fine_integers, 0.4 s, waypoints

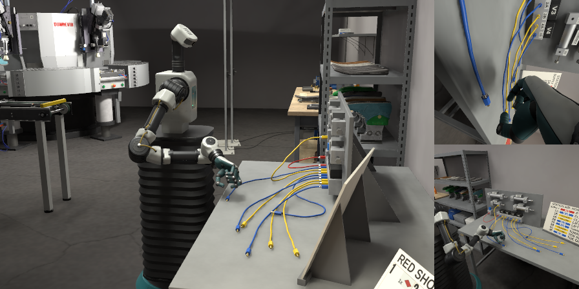R 332 -487 55, -1 -79 -62, 100 4 -6, 13, tips 17 27 107, 17 67 108, 7 44 74, -10 40 66, -22 39 59. Base. Camera 667 -2248 651, -20 95 -22, 98 20 -1
33199,-48750,5469,16337,17505,-8557,1279,1731,2732,10663,1719,6671,10825,660,4351,7415,-1008,4017,6602,-2166,3894,5923,0,0,0

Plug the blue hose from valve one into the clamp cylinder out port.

33245,-48685,49,16297,17442,-8567,1285,1722,2658,10614,1710,6667,10820,660,4372,7363,-1014,4015,6564,-2143,3891,5923,7,-3,1
